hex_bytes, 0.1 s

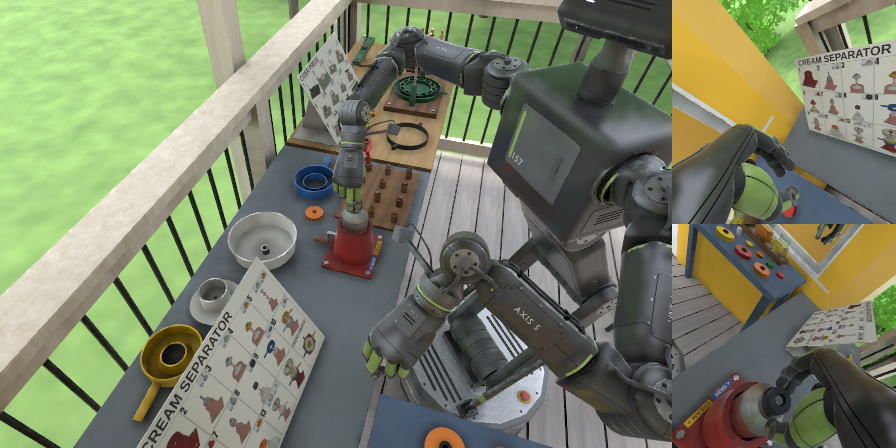R 44 751 812, 1 100 0, -13 0 -99, 37, tips 15 21 124, 24 74 125, 6 73 125, -10 40 66, -22 39 60. L 77 641 311, -4 100 -3, 79 5 61, 17, tips 15 -31 124, 24 -63 125, 6 -63 125, -10 -40 66, -21 -39 60. Base. Camera 964, -1 72 69, 100 1 0

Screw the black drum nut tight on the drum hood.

7F87FE80680180F5B6AA27FE8438008007CC8008007C37FF800800800800800800800800800800800800D1E800800800800800800800800800800800800800800800800800800
